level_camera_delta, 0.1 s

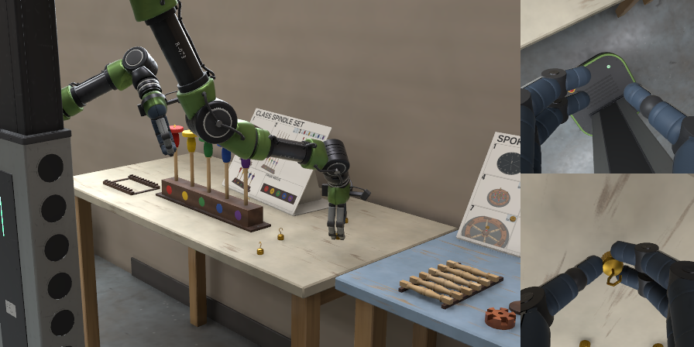R 209 680 1885, 2 100 0, -32 0 -95, 7, tips 0 -11 144, 12 12 146, -12 14 146. L -238 444 1874, 29 96 -4, 20 -10 -98, 28, tips 0 23 146, 12 -22 146, -12 -22 146. Base. Camera 740, 0 26 96, 100 0 0

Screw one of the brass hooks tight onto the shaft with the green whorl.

R498497504500498500493t500507497i500493497m500492497 L502503507501499498501t500501500i500500501m500500500 B500500500
